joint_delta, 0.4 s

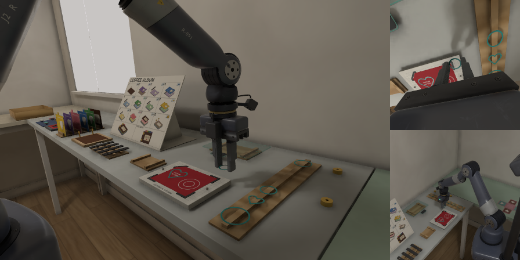R joints 26 46 82 0 52 -11, 500 -220 55, 0 -1 -100, -27 -96 1, 29. Torso joints 478. Base. Camera 18 -438 284, 82 51 -25, 51 -86 -6

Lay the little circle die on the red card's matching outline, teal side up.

R453431656501416547497 B500500500
